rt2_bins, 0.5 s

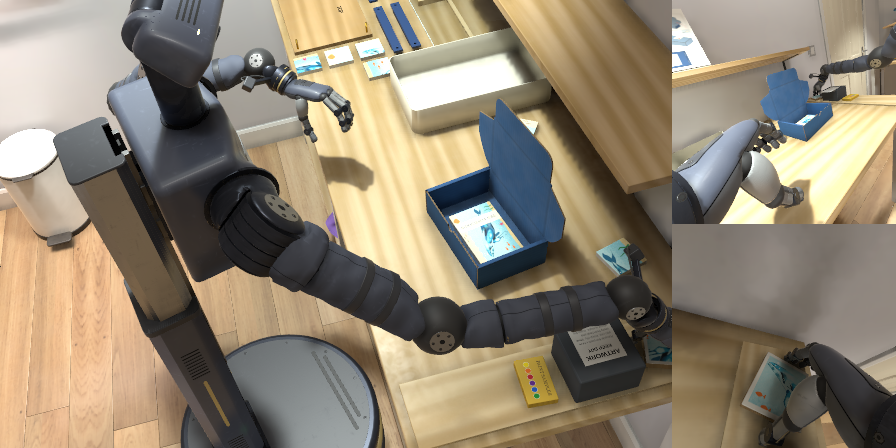R 670 -532 805, 9 11 -99, 79 -61 0, 96, tips 15 -15 121, 21 104 125, 4 109 124, -13 109 120, -28 105 102. L 362 216 926, 4 -57 -82, -71 56 -42, 70, tips 15 -4 124, 21 -89 125, 4 -89 125, -13 -90 122, -27 -91 109. Base. Camera -60 -965 2030, 21 63 -75, 88 -45 -13

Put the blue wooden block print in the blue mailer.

0 128 128 128 128 128 128 0 128 123 126 128 132 128 128 122 128 128 121 128 128 125 129 128 128 128 128 128 128 69 128 128 128 128 128 128 128 128 128 128 128 128 128 128 128 128 128 128
